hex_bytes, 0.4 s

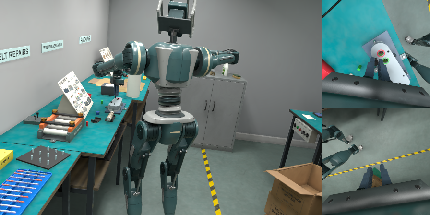R 220 399 1980, 0 100 0, 9 0 100, 22. L -273 557 1991, 0 100 0, 68 0 -73, 12. Base. Camera 644, 4 30 95, 99 -12 0

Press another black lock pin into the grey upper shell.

800800800800800800CCF801803873800800800FB9800800800
